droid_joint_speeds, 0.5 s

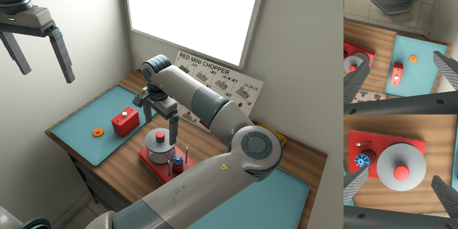R joints 110 50 -96 110 -74 95 -87, 550 -270 187, -1 0 -100, 54 84 0, 128. L joints 135 14 -84 88 -45 105 -97, 435 -1 461, 0 0 -100, 0 100 0, 128. Torso joints 653. Camera 48 -456 803, 68 19 -71, 27 -96 0

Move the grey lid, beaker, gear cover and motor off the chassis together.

[-0.20, 0.03, -0.06, 0.10, -0.21, -0.16, 0.05, 0.00, 0.00, 0.00, 0.00, 0.00, 0.00, 0.00, 0.00, 0.00, 0.000]
